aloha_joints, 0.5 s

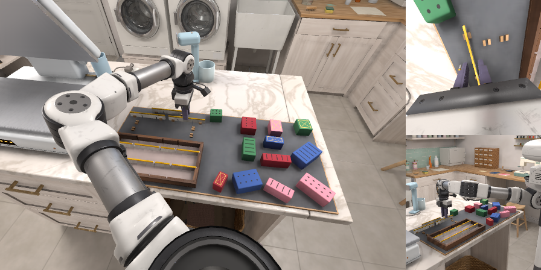R joints -57 101 101 83 78 81 -114, 801 163 931, 0 0 -100, -100 0 0, 22. Torso joints 662. Base. Head 9 49. Camera 247 12 1451, 65 10 -75, 15 -99 0
[-0.993, 1.760, 1.759, 1.450, 1.356, 1.413, -1.988, 0.20, 0.662, 0.000, 0.000, 0.000, 0.150, 0.849]

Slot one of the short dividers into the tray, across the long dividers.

[-0.989, 1.729, 1.788, 1.451, 1.382, 1.381, -1.995, 0.00, 0.662, 0.000, 0.000, 0.000, 0.150, 0.849]
